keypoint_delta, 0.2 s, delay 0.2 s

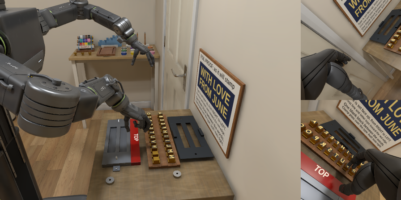R -50 464 645, -1 100 -1, 99 1 10, 47, tips 13 9 104, 20 68 106, 5 70 105, -9 33 55, -18 33 50. L -41 342 1031, 0 100 0, -99 0 16, 81, tips 13 10 103, 18 -89 104, 3 -90 105, -11 -90 102, -24 -88 86. Base. Camera 555, 0 47 88, 100 0 0

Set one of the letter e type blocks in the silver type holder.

R568523594513501503489499500t500510500i500493499m500492499r500501499l500500500 L499500500 B500500500
